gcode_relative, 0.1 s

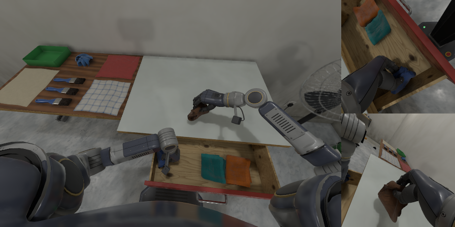R 465 -96 932, 13 35 -93, 32 87 37, 3, tips 18 40 123, 22 59 126, 4 58 126, -12 53 122, -27 54 109. L 263 51 747, 0 55 -83, 0 83 55, 5, tips 20 -39 123, 22 -60 126, 4 -58 125, -13 -53 122, -27 -54 109. Base. Head 5 57. Camera 103 5 1432, 54 5 -84, 9 -100 0

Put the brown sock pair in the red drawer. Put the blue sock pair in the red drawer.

T1 G91 G1 X0.0 Y0.0 Z0.0 A0.0 B0.0 C0.0 S0.0
T2 G91 G1 X-0.1 Y-0.2 Z-2.1 A0.5 B0.1 C0.0 S0.0
